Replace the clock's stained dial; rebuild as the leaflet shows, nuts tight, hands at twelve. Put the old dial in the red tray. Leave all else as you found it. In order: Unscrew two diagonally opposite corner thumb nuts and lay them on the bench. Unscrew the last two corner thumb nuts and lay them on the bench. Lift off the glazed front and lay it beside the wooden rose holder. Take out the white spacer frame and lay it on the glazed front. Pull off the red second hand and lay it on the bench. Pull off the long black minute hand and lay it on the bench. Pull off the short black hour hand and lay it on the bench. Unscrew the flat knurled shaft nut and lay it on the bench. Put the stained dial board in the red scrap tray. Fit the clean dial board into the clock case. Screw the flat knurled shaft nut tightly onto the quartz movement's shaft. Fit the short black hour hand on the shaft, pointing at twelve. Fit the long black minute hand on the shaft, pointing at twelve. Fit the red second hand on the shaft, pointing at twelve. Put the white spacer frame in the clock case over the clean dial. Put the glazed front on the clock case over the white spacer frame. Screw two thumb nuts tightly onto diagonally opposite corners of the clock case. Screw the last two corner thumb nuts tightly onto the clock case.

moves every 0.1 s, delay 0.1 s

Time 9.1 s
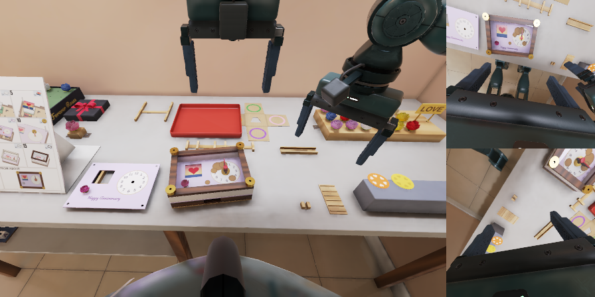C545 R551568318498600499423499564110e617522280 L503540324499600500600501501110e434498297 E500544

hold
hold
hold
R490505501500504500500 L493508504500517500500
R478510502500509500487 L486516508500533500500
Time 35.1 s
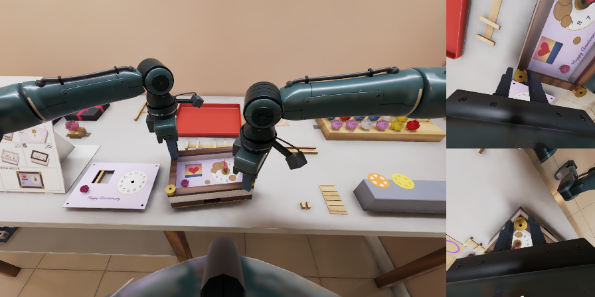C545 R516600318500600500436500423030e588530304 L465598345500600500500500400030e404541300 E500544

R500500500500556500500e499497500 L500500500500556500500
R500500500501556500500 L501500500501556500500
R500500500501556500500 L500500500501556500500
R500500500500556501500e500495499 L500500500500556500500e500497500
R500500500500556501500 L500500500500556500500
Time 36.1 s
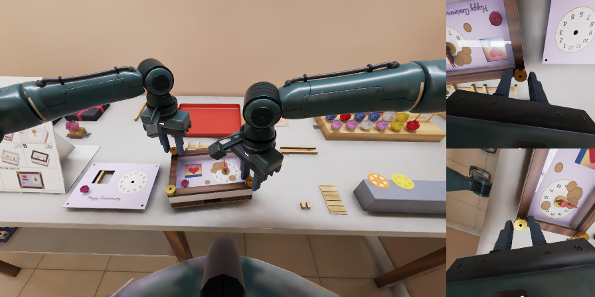C545 R516600318500600499446501584030e588527304 L466598345500600500404500529030e405542300 E500544

L500500500500504500500
R500500500500501500500
R500500500500500500470 L500500500500500500470
R500500500
hold
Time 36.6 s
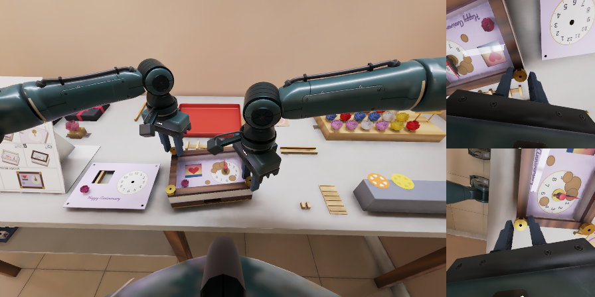C545 R516599318500600500456500590025e588526304 L466598345500600500408500540028e405542300 E500544

hold
hold
hold
R500500500500477500500 L500500500500477500500e499496500
R500500500499454500500 L500500500500454500500
R500500500499445500500e502502500 L500500500500445500500
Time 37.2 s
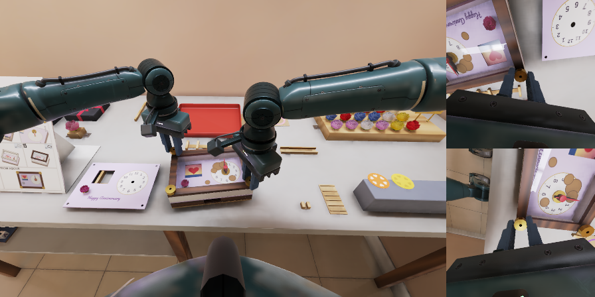C545 R516599318500600500436500577022e588527304 L466598345500600500402500518023e405541300 E500544

R500500500500444499500 L500500500500444500500
R500500500500444499500 L500500500500444500500
R500500500499445499500 L500500500500444500500
R500500500499444499500e501501500 L500500500500444500500e501498500
R500500500500444499500 L500500500500444500500
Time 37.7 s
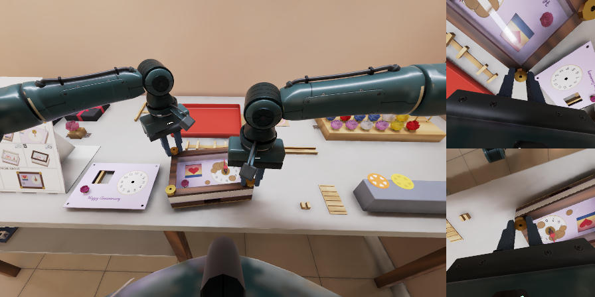C545 R516600318500600500400500496022e589529304 L466598345500600500426500432023e404542300 E500544

R500500500500444499500 L500500500500444500500
R500500500500444499500 L500500500500444500500
R500500500500444499500e498501501 L500500500500444500500e500498501
R500500500500444499500 L500500500500444500500
R500500500500444499500 L500500500500444500500
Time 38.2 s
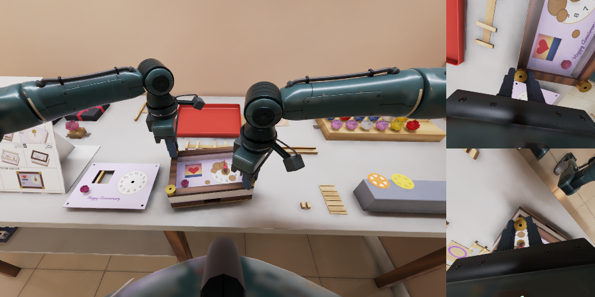C545 R516599318500600500452499412022e589531304 L466598345500600500520500402023e404541300 E500544

R500500500500444499500e501500500 L500500500500444500500e500499500
R500500500500445499500 L500500500500445500500
R500500500500444499500 L500500500500444499500
R500500500500444499500 L500500500500444499500e499499500
R500500500500444499500e501500500 L500500500500444500500
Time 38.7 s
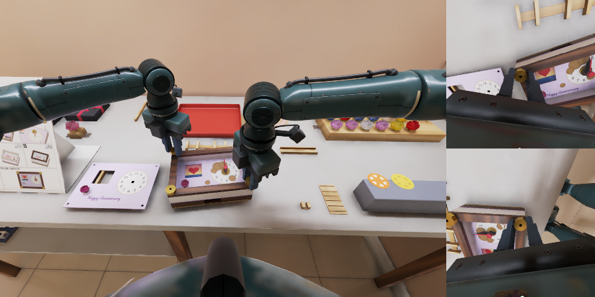C545 R516599318500600499551500414022e589532304 L466598345500600500594500467023e404542300 E500544

R500500500500444500500 L500500500500444500500
R500500500500444500500 L500500500500444500500
R500500500500444499500e501501500 L500500500500444500500
R500500500500444499500 L500500500500444500500
R500500500500444499500 L500500500500444500500e501499501
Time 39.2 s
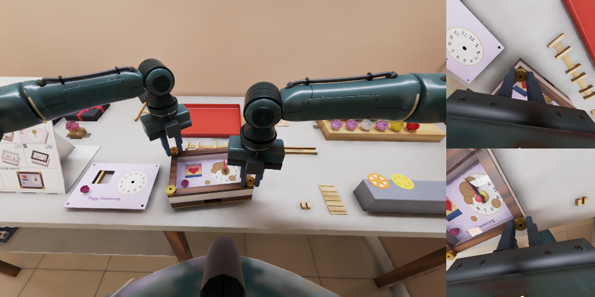C545 R516599318500600500600500499022e589533304 L466598345500600500577500564023e405541300 E500544

R500500500500444499500e500498500 L500500500500444500500
R500500500500444499500 L500500500500444500500
R500500500500447499500 L500500500500447500500
R500500500500460499500 L500500500500460500500
R500500500500474499510 L500500500500474500510e500499500
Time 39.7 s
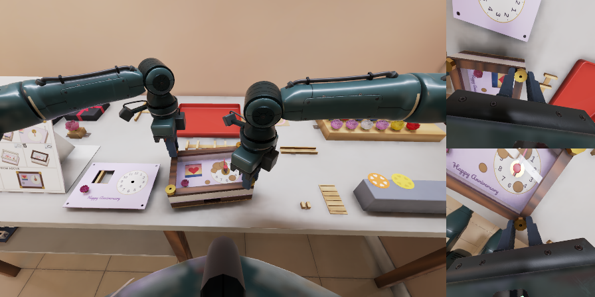C545 R516599318500600500547500588022e589534304 L466598345500600500479500598023e405542300 E500544

R500500500500487500508 L500500500500487500507
hold
hold
hold
hold
R500500500500523500500 L500500500500523500500
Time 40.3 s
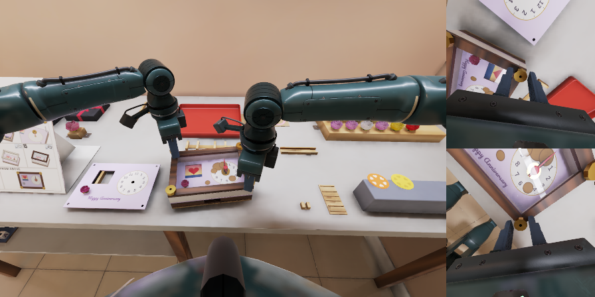C545 R516600318500600500532500595030e589534304 L466598345500600500463500593030e405542300 E500544

R500500500500546500500e499497500 L500500500500546500500
R500500500500555500500 L500500500500555500500e500499500
R500500500501555500500 L500500500500555500500
R500500500501556500500 L500500500500556500500
R500500500500556500500e500498500 L500500500500556500500e499498500
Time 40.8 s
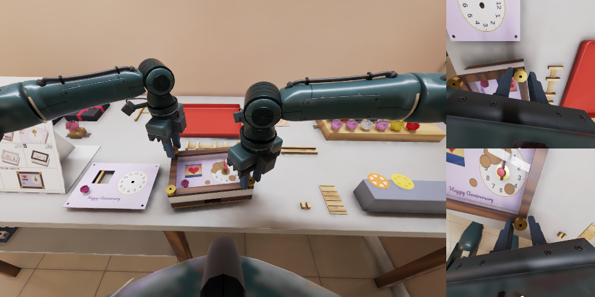C545 R516599318500600500592500540030e589533304 L466598345500600500544500590030e405542300 E500544

R500500500500556501500 L500500500500556500500
R500500500500556501500 L500500500500556500500
R500500500500556500500e500498500 L500500500500556500500
R500500500500556500500 L500500500500555500500
R500499500500555500500e499495500 L500500500500555500500e499498501
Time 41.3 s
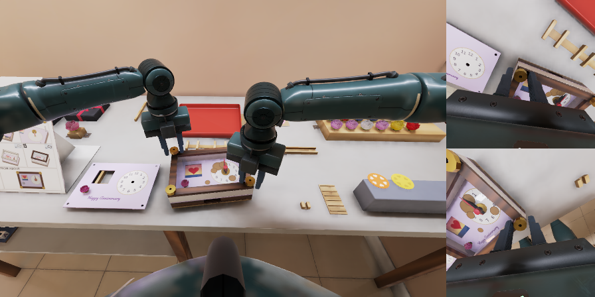C545 R516599318500600500587500450030e589533304 L466598345500600500598500518030e405542300 E500544

R500500500500555500500 L500500500500556500500
R500500500500556500500 L500500500500556500500
R500500500500556500500e499497500 L499500500500556500500
R500500500501556500500 L500500500500556500500
R500500500501556500500 L500500500500556500500e500499500
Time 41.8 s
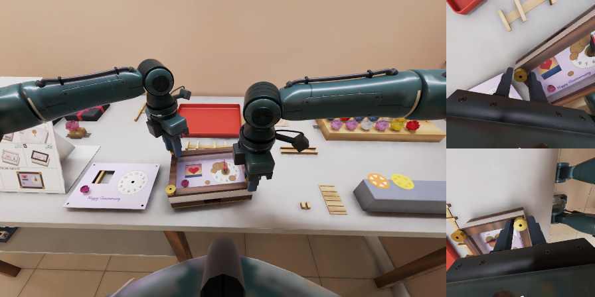C545 R516599318501600500492500400030e588531304 L465598345500600500558500419030e404542300 E500544

R500500500500556501500 L500500500500556501500
R500500500500556501500e501495499 L500500501500556500500
R500500500500556501500 L500500500500556500500
R500500500500555500500 L500500500500555500500e500498500
R500500500500555500500 L500500500500555500500
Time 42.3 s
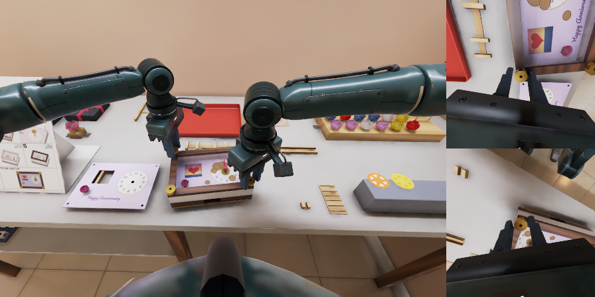C545 R516599318500600500410500456030e588529304 L466598345500600500460500408030e405541300 E500544

R500500500500556500500 L500500500500556500500
R500500500501556501500e500495499 L500500500500556500500
R500500500501556501500 L500500500500556500500
R500500500500556500500 L500500500500556500500e500498500
R500500500500553500500 L500500500500553500500
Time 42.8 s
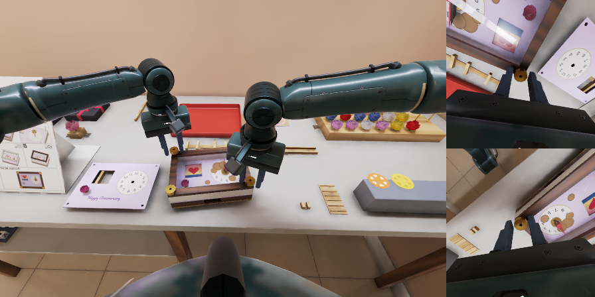C545 R516599318500600500411500545030e588528304 L466598345500600500403500477030e405542300 E500544

R500500500500540500500 L500500500500540500500
R500500500500526501500 L500500500500526500500
R500500500500513501500 L500500500500513500500
hold
hold
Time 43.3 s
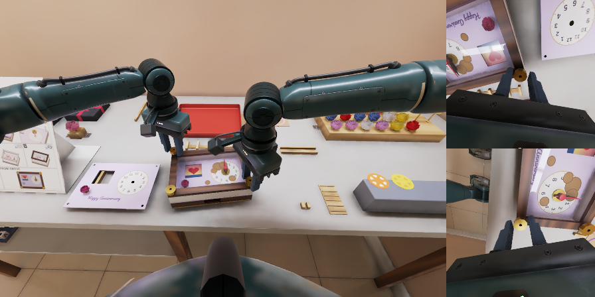C545 R516600318500600500455500590030e588527304 L465598345500600500408500540030e405542300 E500544

R500500500500499500470 L500500500500499499470
hold
L500500500500500500500
hold
hold
